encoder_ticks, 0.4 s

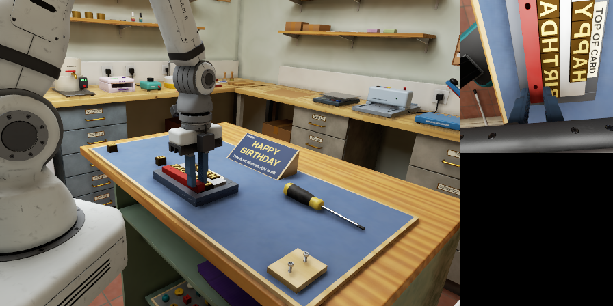R joints 25 17 140 -7 24 -79, 358 -154 58, -2 -4 -100, 87 -50 1, 20. Torso joints 542. Base. Camera -251 -420 360, 90 28 -33, 32 -95 5
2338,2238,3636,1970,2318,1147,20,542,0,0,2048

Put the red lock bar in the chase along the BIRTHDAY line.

2321,2242,3635,1927,2320,1204,11,542,0,0,2048
